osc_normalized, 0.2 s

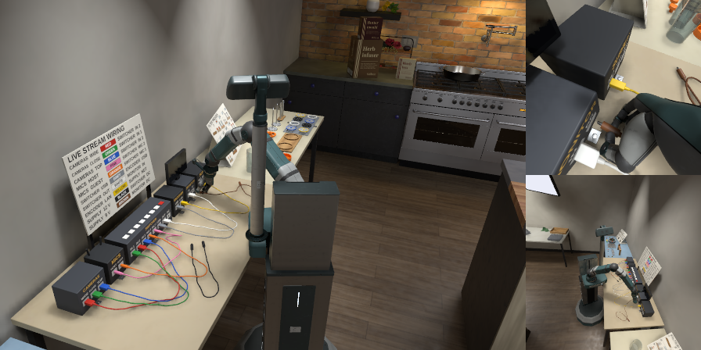R 485 453 882, -31 53 -79, 74 -38 -55, 1, tips 20 34 106, 19 56 108, 6 45 63. Base. Camera -1432 241 2043, 88 -5 -48, -4 -100 3

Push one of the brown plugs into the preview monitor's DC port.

[0.000, 0.000, 0.000, 0.012, -0.019, 0.023, 1.00, 0.000, 0.000, 0.000, 0.000, 0.000, 0.000, 0.000, 0.000, 0.000, 0.000, 0.000, 0.000]
